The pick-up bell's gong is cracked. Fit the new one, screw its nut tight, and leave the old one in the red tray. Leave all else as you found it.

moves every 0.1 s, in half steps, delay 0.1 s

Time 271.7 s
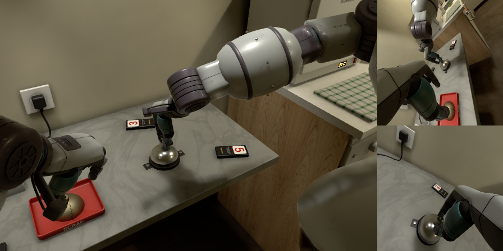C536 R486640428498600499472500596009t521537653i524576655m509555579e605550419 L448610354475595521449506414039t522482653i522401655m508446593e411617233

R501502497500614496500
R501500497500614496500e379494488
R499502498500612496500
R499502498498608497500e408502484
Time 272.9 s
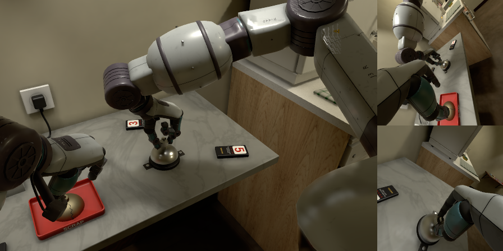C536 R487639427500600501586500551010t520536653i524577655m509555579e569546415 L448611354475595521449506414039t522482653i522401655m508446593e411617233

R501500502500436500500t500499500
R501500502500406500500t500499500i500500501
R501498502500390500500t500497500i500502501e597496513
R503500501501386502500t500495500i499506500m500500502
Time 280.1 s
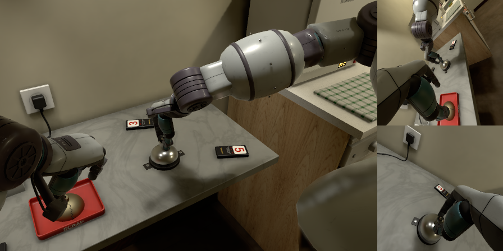C536 R486640428499600499465501594008t522538653i524577654m509556579e607553420 L448610354475595521449506414039t522482653i522401655m508446593e411617233

R500500500501608497500e374476491
R500500500501608497500
R500500500500610496500
R502500499498608497500
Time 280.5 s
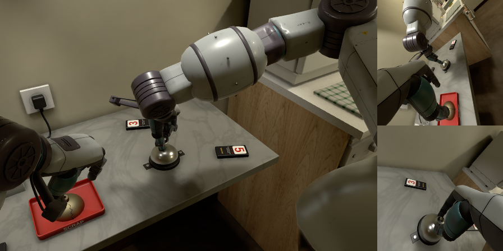C536 R486640428498600500540501592009t519537653i524576654m509556579e584549418 L448611354475595521449506414039t522482653i522401655m508446593e411616233

R502500499498574497500
R502500499499532498500t510525492
R502500499499508498500t509522493i503481493
Rt509525492i504479492
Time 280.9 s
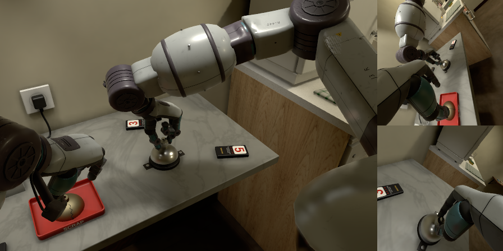C536 R486640428499600501581500559009t518537653i524576654m509556579e571549417 L448611354475595521449506414039t522482653i522401655m508446593e411617233

Rt506522494i503482494
R500500500500498500500t502509498i501492498
R501500502500496500500t499500500i499500500
R502500499500486500500t499499500i499500500
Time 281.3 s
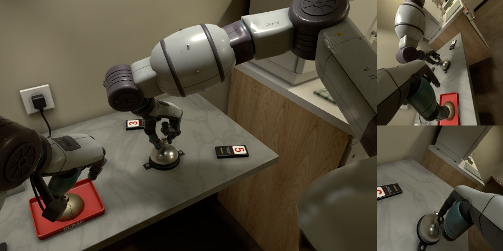C536 R486640427500600501581500559009t520537653i524576654m509556579e571549416 L448611354475595521449506414039t522482653i522401655m508446593e411617233

R502500499500474500500i500501500
R502500499500444500500t500500499i500501500
R501500502500414500500t500498500i500502500
R501500502500396500500t500496499i499504499
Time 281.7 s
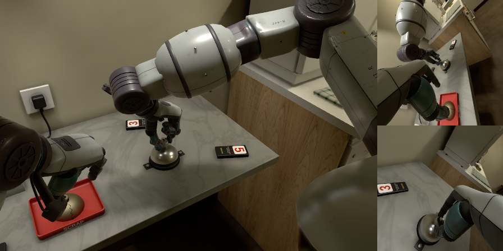C536 R487640428500600500567500575012t519535653i524578655m509556579e575548417 L448611354476595521449506414039t522482653i522401655m508446593e411617233

R501500502501390502500t500496500
R501500502499390503500t501498500i500503500m500499504e625524512
R500498500499392503500t502500501i500502501m500498508
R501498502501424502500m500498509
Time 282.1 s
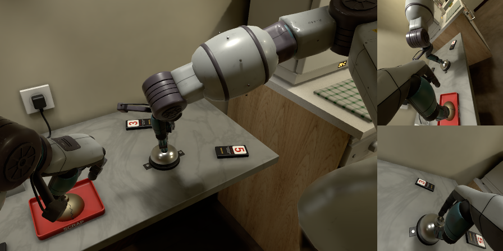C536 R487640428501600500497500600018t519531653i523582654m509556579e595548419 L448610354476595521449506414039t522482653i522401655m508446593e411617233

R500498500i500501500m499499509
R497500499499492503500
Rt501500500
Rm500501502
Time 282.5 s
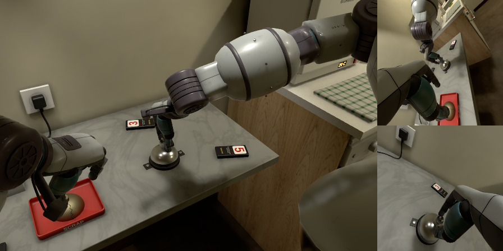C536 R487640428500600500464500593017t520531653i523584654m508554590e606551419 L448610354475595521449506414039t522482653i522401655m508446593e411617233

hold
hold
R499500498500502500500t500503500i499499500m500500501
R499500498t500506500i500497501
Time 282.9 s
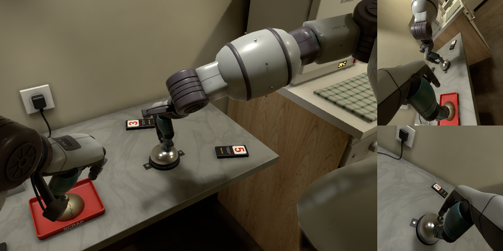C536 R487640428500600500463500593018t521531653i523584654m508554592e607552419 L448610354475595521449506414039t522482653i522401655m508446593e411617233

R501500497500504500500
R502498499t500505500i501495500
R500498500500504500500t500499500i501493500
R500500500500508500500i501493500
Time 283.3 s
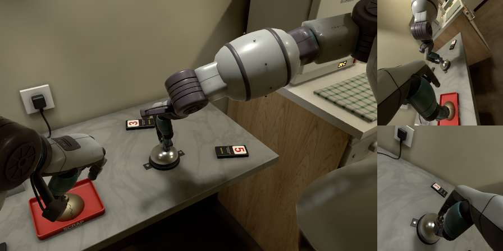C536 R487640427500600500465500594011t521536654i523581655m508554593e606551419 L448611354475595521449506414039t522482653i522401655m508446593e411617233

R500500500500526500500t500505499i500496499
R500500500500544500500t501516496i501487495m500500497
R499500498500560500500t502525493i503479492m500499496e430482496
R499500498500570500500t504527491i504476491
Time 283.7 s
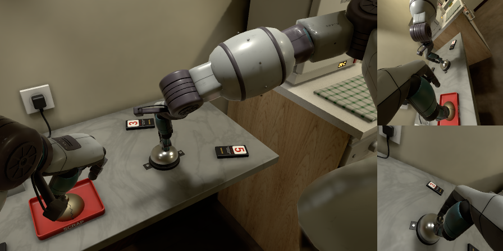C536 R487640428499600500482500598009t520536653i523577655m508554592e601549419 L448611354475595521449506414039t522482653i522401655m508446593e411617233

R499500498499576498500t506527491i504476491m500500496
R499500498501576497500m500500496e416494493
R497500499501576497500t509526492m500500496
R496500500499576498500t511525492m500500496
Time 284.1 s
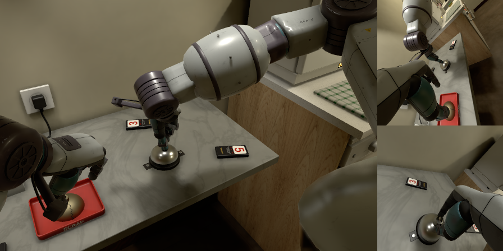C536 R487640428499600500534500594006t515539652i524576654m509554587e585547418 L448610354475595521449506414039t522482653i522401655m508446593e411617233

R496498500499576498500
R496498500499570498500t515525492m500500496
R492498503500546500500
Ri504479492m500501497
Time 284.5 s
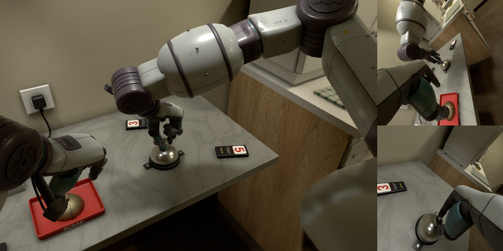C536 R488640427499600500576500565004t513540652i524574654m509554583e573548416 L449610354475595521449506414039t522482653i522401655m508446593e411617233

R493498504500504500500
Rt517524492m500501498
R498502501500500500500
hold
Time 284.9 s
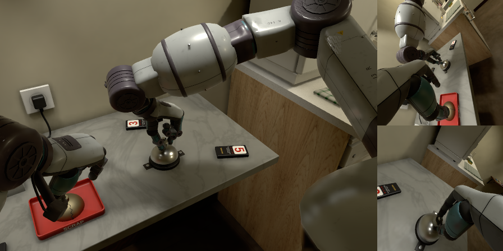C536 R488640427500600500581500558004t513541652i525575654m509555580e571548416 L449610354475595521449506414039t522482653i522401655m508446593e411617233

Rt517524492i502479492m500501500
hold
hold
hold
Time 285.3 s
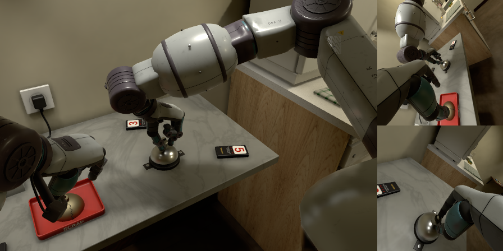C536 R488640426500600500581500558003t517542652i524574654m509556579e571548416 L448610354475595521449506414039t522482653i522401655m508446593e411617233

hold
R491498512501498502500t508513497i502489497
R490498514501494502500t501501500i500499500
R488498512501484502500t501500500i500501500
R492500510501470502500t501500500
R497500507500446500500t502501499i500498499
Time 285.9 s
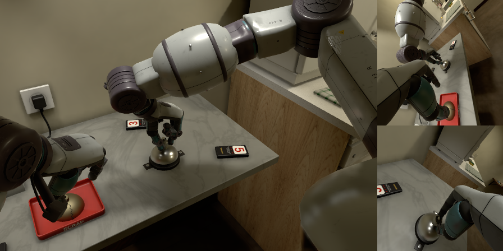C536 R487640427500600500578500562007t515539652i523578655m509556579e571547416 L448610354475595521449506414039t522482653i522401655m508446593e411617233

R500500504500424500500t502501499i500498499e562496509
R501500502501412502500t503498499i500501499
R501500502501416502500t504495500i499505499m500498504
R501500502501446502500t505494501i499507500m500499504
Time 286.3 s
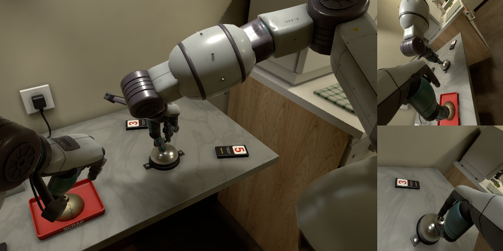C536 R487640427500600500540500592011t517536652i523579654m509556579e582546417 L448610354476595521449506414039t522482653i522401655m508446593e411617233

Rm500499509
R497500499498496501500t502498501i500501501m500500508
Rm500500503
R500500500500500500500t499501500m500500503
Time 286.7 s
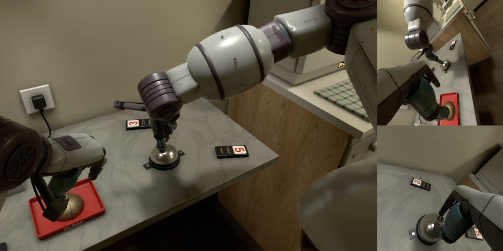C536 R487640427500600500517500599019t522531653i523586654m509554588e589546418 L448611354475595521449506414039t522482653i522401655m508446593e411617233

Rt500502500m500500504
Rt500505500i500496500m500500505
R500500500500502500500i500495500
R502502499500504500500t500504500i501495500
